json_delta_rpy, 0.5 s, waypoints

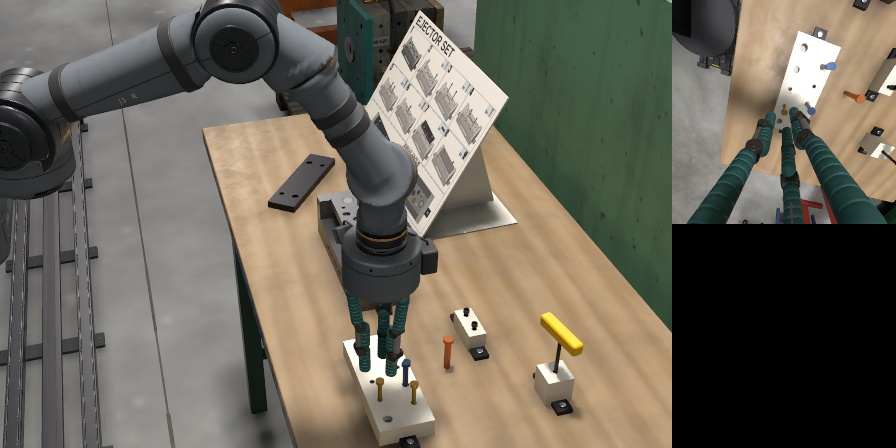R 608 -180 106, 0 1 -100, 49 87 1, 26. Base. Camera 336 -1077 966, 19 80 -56, 97 -25 -2

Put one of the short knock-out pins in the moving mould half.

{"arm": {"position": {"x": 0.4, "y": 0.8, "z": -11.0}, "rotation": {"roll": -0.2, "pitch": -0.2, "yaw": 0.1}}}
